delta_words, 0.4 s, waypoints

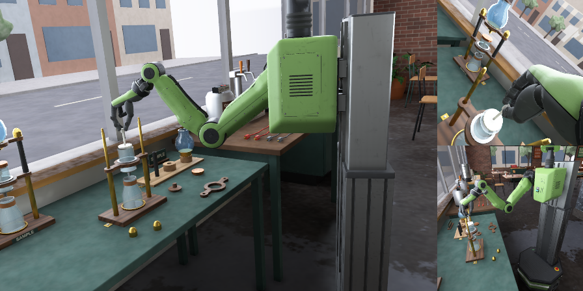R -355 274 1262, -13 99 2, -98 -13 18, 5, tips 15 37 125, 23 57 125, 6 57 125, -10 43 56. Base. Camera 595, -2 28 96, 100 7 0

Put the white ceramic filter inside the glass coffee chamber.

R down 11 tipaway 0 close 5t501511496i499494497m500494498r500500500 B500500500
